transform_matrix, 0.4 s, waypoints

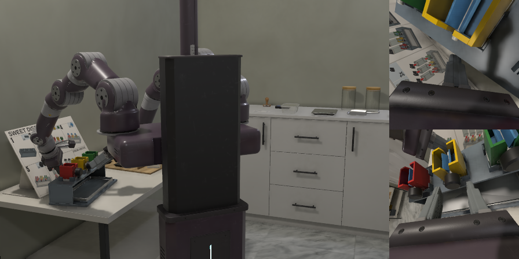R 509 196 121, 27 77 -58, 81 -51 -30, 48. L 583 318 76, 39 -36 -84, -85 19 -48, 0. Base. Camera -1245 463 592, 91 -37 -19, -37 -93 -1
right matrix: 0.523 0.809 0.270 0.509 0.389 -0.508 0.768 0.196 0.758 -0.297 -0.580 0.121; gripper: 0.048
left matrix: -0.339 -0.855 0.394 0.583 -0.911 0.194 -0.363 0.318 0.233 -0.482 -0.845 0.076; gripper: 0.000
base: 0.000 0.000 0.000

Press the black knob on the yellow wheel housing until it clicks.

right matrix: 0.521 0.810 0.270 0.516 0.391 -0.507 0.768 0.208 0.759 -0.295 -0.581 0.120
left matrix: -0.339 -0.855 0.393 0.581 -0.911 0.194 -0.363 0.316 0.234 -0.481 -0.845 0.078
